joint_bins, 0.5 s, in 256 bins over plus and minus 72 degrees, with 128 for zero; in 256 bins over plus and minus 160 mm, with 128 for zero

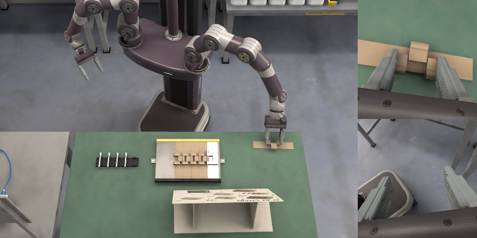R joints 65 -8 89 72 -138 -69 -157, 268 -306 32, 37 67 -64, 88 -48 0, 77. L joints 84 33 40 73 76 37 54, 244 673 23, 62 26 -74, 39 -92 0, 57. Torso joints 677. Base. Camera 1252 697 1775, -46 -24 -86, -43 90 -2

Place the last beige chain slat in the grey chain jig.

128 128 128 128 128 128 128 208 125 116 122 139 120 126 143 121 128 128 128 128
